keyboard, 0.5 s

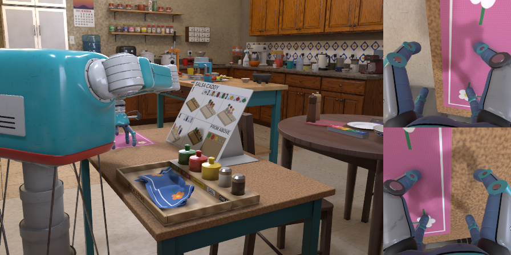R -289 386 1430, 7 99 -10, -30 -8 -95, 104, tips 0 -59 123, 59 0 123, 0 59 123, -58 0 123. L -405 384 1651, -5 99 15, 95 9 -28, 105, tips 0 59 123, 59 0 123, 0 -59 123, -59 0 123. Base. Camera 1183, 0 21 98, 100 -1 0

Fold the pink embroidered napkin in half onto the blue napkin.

R> d1 r2 w1 k1 j4 ring -1 0 0 L> d1 r2 k2 j4
